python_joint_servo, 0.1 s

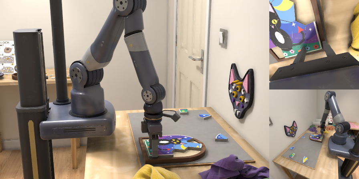R joints 43 44 113 0 23 -43, 303 -228 51, 0 0 -100, -2 -100 0, 59. Torso joints 537. Base. Camera 89 -1400 611, 12 96 -26, 99 -13 -1
arm.servo_j([0.757, 0.764, 1.979, 0.004, 0.398, -0.742])
arm.gripper.move(0.059)
torso.move(0.537)
base.move(0.000, 0.000, 0.000)

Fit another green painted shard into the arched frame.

arm.servo_j([0.731, 0.744, 1.971, 0.004, 0.426, -0.716])
arm.gripper.move(0.064)
